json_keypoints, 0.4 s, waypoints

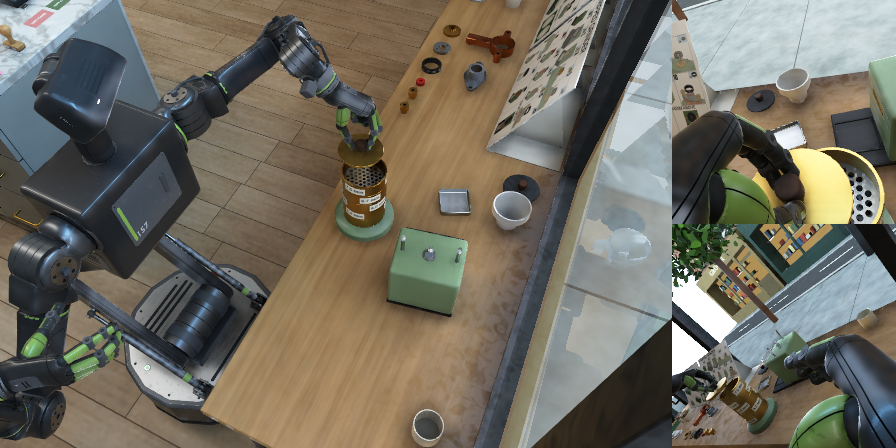R 227 -285 290, -6 99 -13, 100 7 7, 96, tips 15 -12 123, 21 106 124, 4 106 125, -13 107 122, -28 104 102. L 437 312 228, 19 -25 -95, -87 -48 -5, 15, tips 15 -33 123, 23 -64 125, 6 -62 124, -10 -43 56, -22 -42 51. Base. Camera 798 -412 1085, -30 49 -82, 89 46 -5
{"right": {"points": [234.4, -403.3, 306.0, 169.6, -288.5, 286.4, 285.1, -280.6, 294.2], "thumb": [14.9, -12.1, 123.0], "index": [21.1, 105.7, 124.2], "middle": [4.0, 106.3, 125.3], "ring": [-12.5, 106.7, 121.6], "little": [-28.1, 104.4, 102.2]}, "left": {"points": [413.6, 341.6, 341.4, 421.2, 303.3, 226.6, 452.0, 320.2, 228.4], "thumb": [15.5, -32.7, 123.5], "index": [22.9, -63.7, 125.1], "middle": [5.8, -62.1, 123.9], "ring": [-10.0, -43.1, 55.8], "little": [-22.0, -42.1, 50.9]}, "base": [0.0, 0.0, 0.000]}

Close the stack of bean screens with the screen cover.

{"right": {"points": [234.5, -403.3, 305.8, 169.7, -288.5, 286.4, 285.1, -280.6, 294.1], "thumb": [14.9, -12.0, 123.1], "index": [21.1, 105.6, 124.2], "ring": [-12.6, 106.7, 121.6]}, "left": {"points": [414.1, 339.2, 340.0, 428.4, 304.5, 225.6, 446.0, 314.2, 226.6], "thumb": [18.5, -59.8, 112.4], "index": [20.5, -46.3, 119.0], "middle": [5.7, -51.3, 119.0], "ring": [-10.4, -42.6, 55.8], "little": [-21.3, -41.3, 51.1]}}
